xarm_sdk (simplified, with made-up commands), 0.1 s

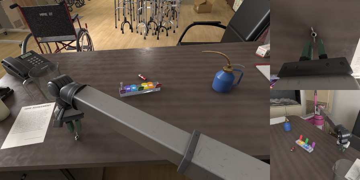R 796 -773 35, -1 28 -96, 100 1 -1, 19. Camera 620 -332 559, -13 -75 -65, -97 22 -5
arm.set_servo_cartesian([795.8, -773.1, 35.1, -179.6, -16.1, 90.5])
arm.set_gripper_position(173)

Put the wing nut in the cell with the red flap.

arm.set_servo_cartesian([796.2, -773.3, 26.4, -179.6, -16.1, 90.5])
arm.set_gripper_position(146)
